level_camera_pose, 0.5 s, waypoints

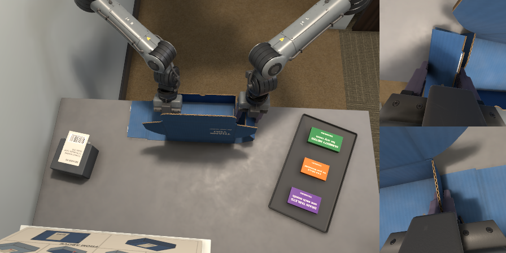R -140 1083 401, -5 83 -55, -100 -1 9, 7. L 140 1034 407, -11 98 -14, -99 -10 7, 58. Base. Camera 1903, -5 94 34, 100 6 0
R465771350495583445400499509007 L535758352489598486401490507058 B500500500

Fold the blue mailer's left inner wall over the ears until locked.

R465773351495583445400499508006 L524751353439579505421439506092
